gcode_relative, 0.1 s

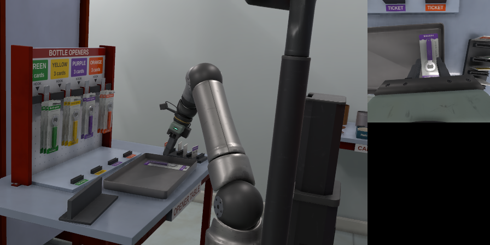R 428 -526 845, 34 3 -94, 10 -99 0, 40. Base. Camera -153 1003 1279, 32 -93 -19, -94 -34 7

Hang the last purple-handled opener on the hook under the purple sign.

G91 G1 X3.7 Y-0.6 Z-10.6 A0.0 B0.0 C-0.2 S40.0
